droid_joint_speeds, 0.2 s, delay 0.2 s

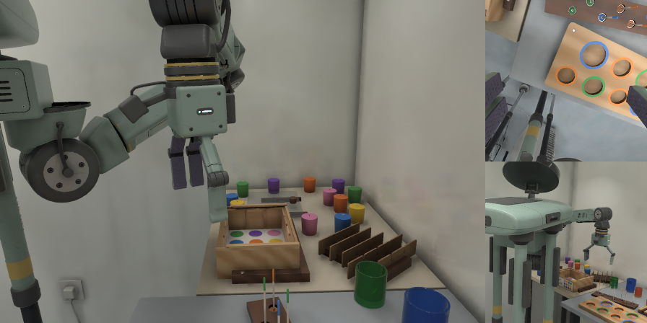R joints -16 111 59 125 54 101 61, 408 -258 225, 0 0 -100, 0 -100 0, 120. Torso joints 618. Base. Camera 301 -653 386, 37 89 -26, 92 -40 -4

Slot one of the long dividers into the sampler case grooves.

[-0.20, -0.15, 0.12, -0.29, 0.25, 0.18, 0.37, 0.33, 0.000, 0.000, 0.000, 0.00]
